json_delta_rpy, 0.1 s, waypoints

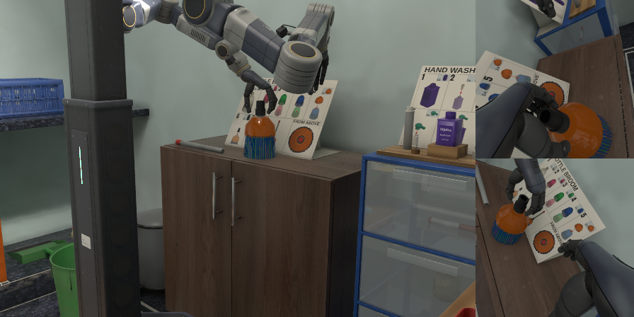R 431 -277 245, 0 0 -100, 77 63 0, 96, tips 15 -22 118, 21 115 118, 4 116 120, -12 116 116, -28 110 98. L 480 -36 168, 0 1 -100, -56 83 0, 54, tips 15 -12 124, 21 -81 126, 4 -81 125, -13 -82 121, -27 -84 109. Base. Camera -757 -1115 344, 71 68 -21, 69 -72 0

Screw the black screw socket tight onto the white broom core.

{"right": {"position": {"x": 0.4, "y": 0.1, "z": 0.5}, "thumb": {"thumb_x": 0.1, "thumb_y": -0.1, "thumb_z": 0.0}, "middle": {"middle_x": 0.1, "middle_y": 0.0, "middle_z": -0.1}, "ring": {"ring_x": -0.9, "ring_y": 0.6, "ring_z": -0.1}, "little": {"little_x": -0.3, "little_y": 1.8, "little_z": -1.5}}, "left": {"position": {"x": -0.3, "y": -0.1, "z": 0.6}, "rotation": {"roll": 0.0, "pitch": 0.0, "yaw": 6.9}, "thumb": {"thumb_x": 0.2, "thumb_y": 0.6, "thumb_z": -0.1}, "index": {"index_x": 0.1, "index_y": 0.0, "index_z": -0.9}, "middle": {"middle_x": 0.5, "middle_y": -0.6, "middle_z": 0.0}, "ring": {"ring_x": 0.0, "ring_y": -0.1, "ring_z": 0.0}, "little": {"little_x": 0.0, "little_y": -0.2, "little_z": 0.0}}, "base": {"forward": -0.3, "left": 0.2, "turn_left": 0.0}}
